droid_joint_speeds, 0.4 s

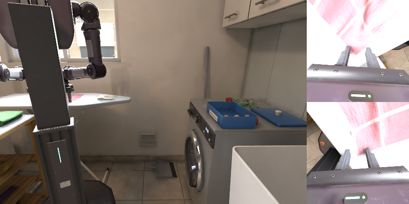R joints -5 4 -31 93 -11 -87 1, 361 -37 45, 0 0 -100, 67 -74 0, 38. L joints 8 5 -6 78 -50 -83 -11, 460 165 43, 0 0 -100, -91 -42 0, 38. Torso joints 945. Base. Camera -967 -122 407, 86 -41 -30, -43 -90 0

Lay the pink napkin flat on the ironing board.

[-0.06, 0.07, -0.03, 0.28, -0.03, -0.12, -0.02, 0.66, 0.01, -0.13, 0.15, 0.20, -0.20, -0.23, -0.09, 0.65, 0.001, 0.000, 0.000, 0.000]
